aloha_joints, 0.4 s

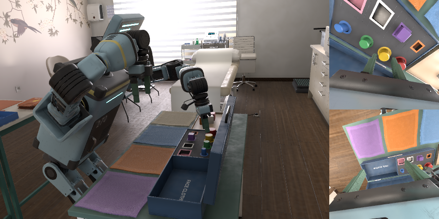R joints 158 42 -89 108 -53 106 -108, 390 -186 367, 0 0 -100, 0 100 0, 110. L joints 131 17 -101 80 -86 82 -95, 591 67 134, 14 3 -99, -38 92 -3, 41. Torso joints 376. Base. Camera 796 -1159 654, -30 90 -32, 95 29 -7
[2.280, 0.289, -1.767, 1.401, -1.498, 1.426, -1.650, 0.37, 2.761, 0.741, -1.548, 1.893, -0.924, 1.845, -1.891, 1.00, 0.376, 0.000, 0.000, 0.000]

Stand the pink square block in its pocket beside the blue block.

[2.285, 0.497, -1.779, 1.533, -1.502, 1.439, -1.507, 0.40, 2.761, 0.740, -1.549, 1.893, -0.924, 1.845, -1.890, 1.00, 0.376, 0.000, 0.000, 0.000]
